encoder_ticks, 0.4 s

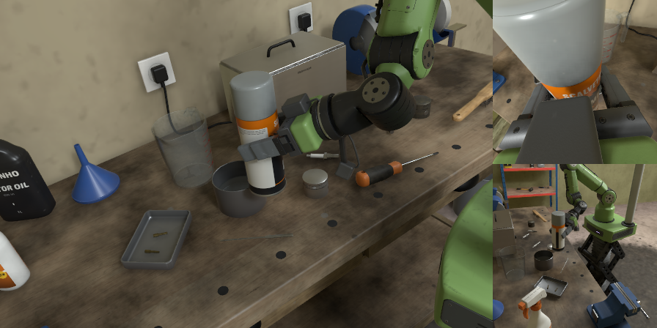R joints 22 47 29 147 -29 -69 -55, 455 110 187, 87 31 -38, 33 -94 0, 73. Torso joints 300. Camera 22 515 551, 62 -53 -57, -72 -68 -15
2301,2583,2381,3718,1717,1261,1425,73,300

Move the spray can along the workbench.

2228,2523,2148,3664,1743,1281,1645,70,300
